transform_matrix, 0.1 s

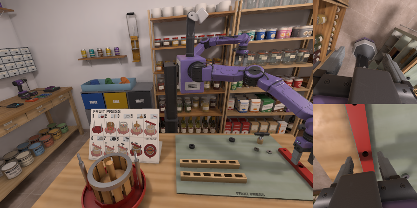R 471 -649 61, 0 0 -100, -100 6 0, 60. L 544 215 369, 0 0 -100, 22 -98 0, 94. Base. Camera -152 -1194 625, -7 91 -40, 100 4 -7
right matrix: -0.065 -0.998 -0.001 0.471 -0.998 0.065 0.002 -0.649 -0.002 0.001 -1.000 0.061; gripper: 0.060
left matrix: 0.976 0.216 0.002 0.544 0.216 -0.976 0.000 0.215 0.002 0.000 -1.000 0.369; gripper: 0.094
base: 0.000 0.000 0.000

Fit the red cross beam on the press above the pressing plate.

right matrix: -0.068 -0.998 0.000 0.469 -0.998 0.068 0.002 -0.651 -0.002 0.000 -1.000 0.033
left matrix: 0.976 0.216 0.002 0.544 0.216 -0.976 0.001 0.214 0.002 0.000 -1.000 0.369
